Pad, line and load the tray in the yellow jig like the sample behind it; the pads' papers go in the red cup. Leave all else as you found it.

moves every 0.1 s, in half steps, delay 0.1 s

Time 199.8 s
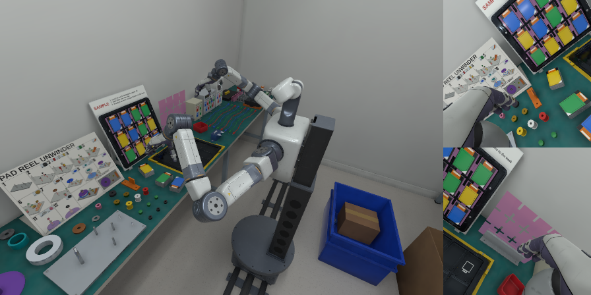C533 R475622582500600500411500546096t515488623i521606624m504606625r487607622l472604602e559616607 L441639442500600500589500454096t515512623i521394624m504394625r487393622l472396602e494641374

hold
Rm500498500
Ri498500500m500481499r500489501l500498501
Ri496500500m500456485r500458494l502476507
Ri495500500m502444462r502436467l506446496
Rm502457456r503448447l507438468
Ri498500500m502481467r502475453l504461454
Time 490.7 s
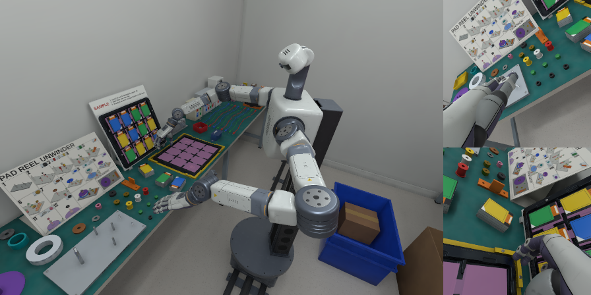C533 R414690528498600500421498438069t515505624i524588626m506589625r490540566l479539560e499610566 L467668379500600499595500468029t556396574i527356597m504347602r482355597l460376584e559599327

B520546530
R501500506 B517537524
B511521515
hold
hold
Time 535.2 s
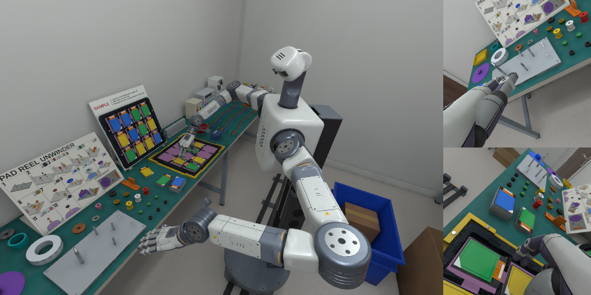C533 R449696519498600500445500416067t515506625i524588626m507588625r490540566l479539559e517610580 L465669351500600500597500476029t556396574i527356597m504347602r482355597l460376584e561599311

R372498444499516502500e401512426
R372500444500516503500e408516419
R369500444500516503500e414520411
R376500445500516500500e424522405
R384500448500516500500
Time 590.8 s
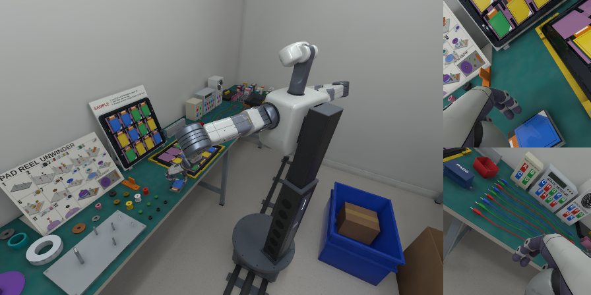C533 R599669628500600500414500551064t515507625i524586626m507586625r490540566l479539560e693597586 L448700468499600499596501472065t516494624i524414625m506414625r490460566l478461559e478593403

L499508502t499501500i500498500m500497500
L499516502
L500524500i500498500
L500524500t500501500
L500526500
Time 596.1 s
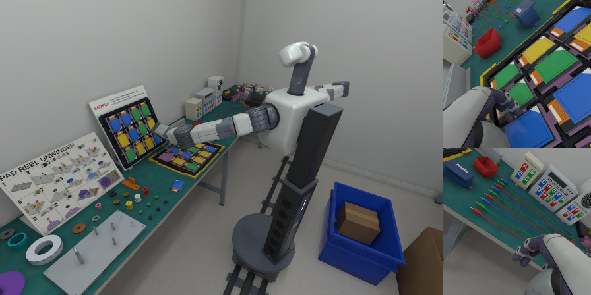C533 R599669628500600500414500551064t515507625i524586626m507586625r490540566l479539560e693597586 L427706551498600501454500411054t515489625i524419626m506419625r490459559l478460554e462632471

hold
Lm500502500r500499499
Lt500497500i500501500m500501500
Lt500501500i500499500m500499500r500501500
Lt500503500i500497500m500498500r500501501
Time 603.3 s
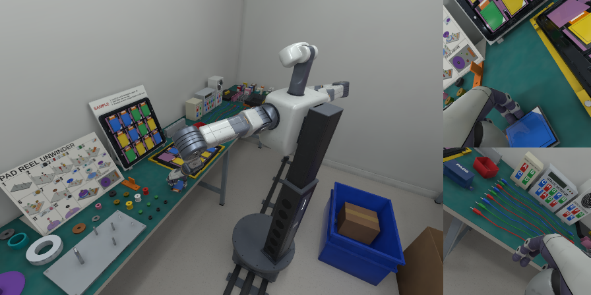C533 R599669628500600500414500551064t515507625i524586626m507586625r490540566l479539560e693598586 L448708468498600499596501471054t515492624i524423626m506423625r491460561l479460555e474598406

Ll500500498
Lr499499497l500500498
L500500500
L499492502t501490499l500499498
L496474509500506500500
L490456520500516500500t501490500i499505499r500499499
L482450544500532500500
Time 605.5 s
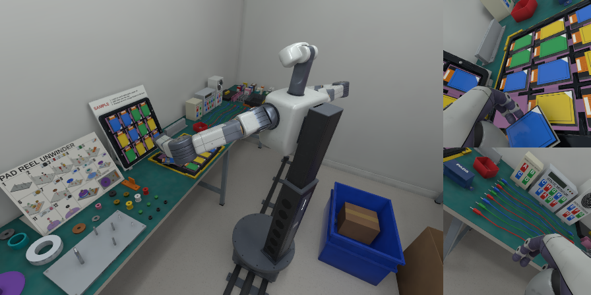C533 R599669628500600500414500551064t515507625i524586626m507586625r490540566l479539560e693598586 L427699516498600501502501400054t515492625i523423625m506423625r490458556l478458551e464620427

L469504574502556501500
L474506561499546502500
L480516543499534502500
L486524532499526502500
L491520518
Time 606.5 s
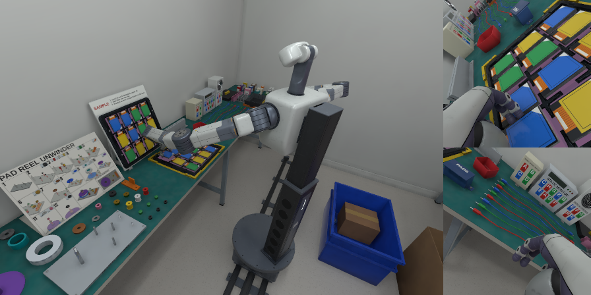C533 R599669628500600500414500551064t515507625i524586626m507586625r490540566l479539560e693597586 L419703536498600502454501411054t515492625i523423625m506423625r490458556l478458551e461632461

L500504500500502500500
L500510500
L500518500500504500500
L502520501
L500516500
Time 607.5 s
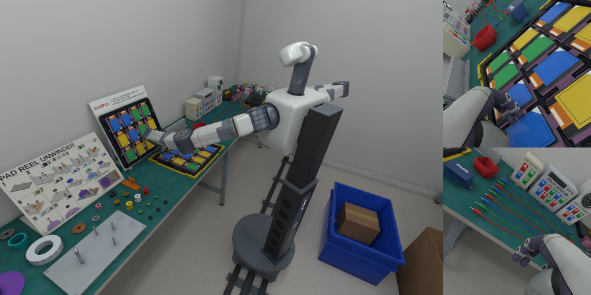C533 R599669628500600500414500551064t515507625i524586626m507586625r490540566l479539560e693597586 L419707536499600502452501412054t515492625i523423625m506423625r490458556l478458551e462633464

L498494496t500501500i500499500m500499500r500501500
L498488499t500503500i500497500m500497500r500501500
L500482500t500505500i500495500m500495500
L500476500t500504500i500494500m500493500r500500501l500500501
L500470500t500499500i500493500m500493500r500500503l500501504
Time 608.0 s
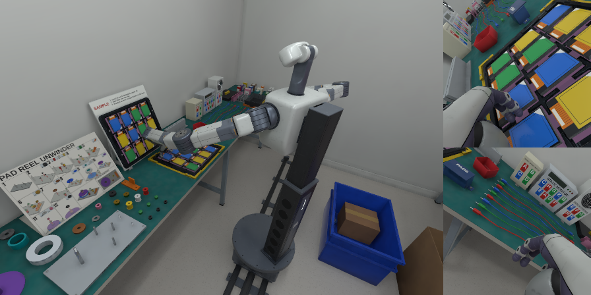C533 R599669628500600500414500551064t515507625i524586626m507586625r490540566l479539560e693597586 L419704535499600502452501412061t515495625i524419626m506419625r490458556l478458551e461633463

L500464497500498500500r500501503l501503504
L507454478500486500500r500501507l500501504
L515444454500472500500r500501505
L524430428498460499500l500500502e500442363
L531422416500454497500r500500502
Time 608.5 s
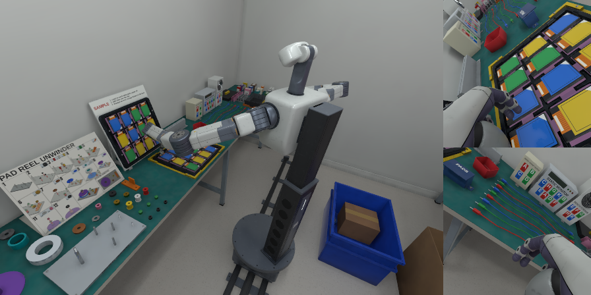C533 R599669628500600500414500551064t515507625i524586626m507586625r490540566l479539560e693597586 L421692528498600501466500406065t515494625i524413626m506413625r490460563l478460556e460625445

L535422406501452498500r500500502l500500502
L538430403501452498500r500500502l500500502
L540440397501452498500
L540450390500452497500l501500501
L542460384500454497500l501500501
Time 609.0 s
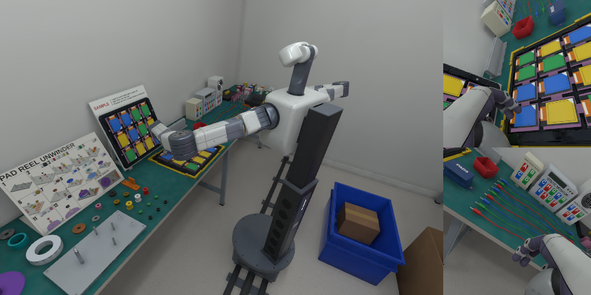C533 R599669628500600500414500551064t515507625i524586626m507586625r490540566l479539560e693597586 L430676504498600500505500400065t515494625i524413626m506413625r490460566l478460558e469604413

L542466384500456497500
L539472394500460497500l500501501e573408430
L532476407500464497500e568420446
L523482432501474498500
L517488450500482497500
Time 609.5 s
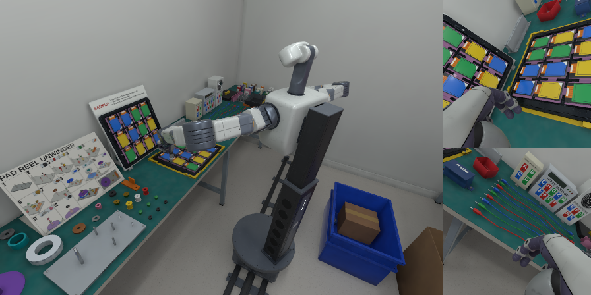C533 R599669628500600500414500551064t515507625i524586626m507586625r490540566l479539560e693597586 L438670482499600500535500406065t515494625i524413626m506413625r490460566l478461560e483585399

L509494474498490499500
hold
L498500499500500500500
hold
hold
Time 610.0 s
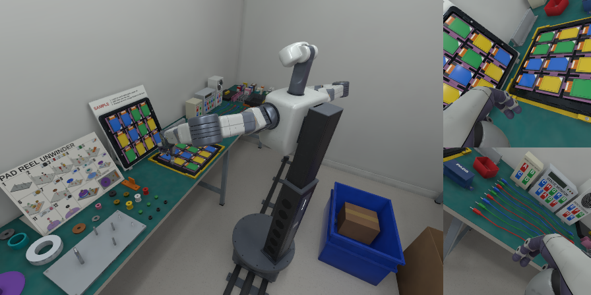C533 R599669628500600500414500551064t515507625i524586626m507586625r490540566l479539560e693597586 L439669477500600500541500409065t515494625i524413626m506413625r490460566l478461560e488579396

hold
hold
hold
hold
hold
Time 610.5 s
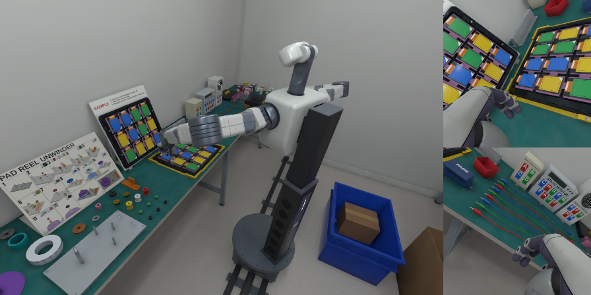C533 R599669628500600500414500551064t515507625i524586626m507586625r490540566l479539560e693597586 L439669477500600500540500408065t515494625i524413626m506413625r490460566l478461560e488580396

hold
hold
hold
hold
hold
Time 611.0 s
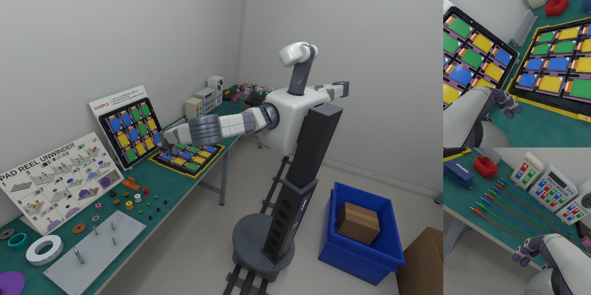C533 R599669628500600500414500551064t515507625i524586626m507586625r490540566l479539560e693597586 L439669477500600500540500408065t515494625i524413626m506413625r490460566l478461560e488580396

done
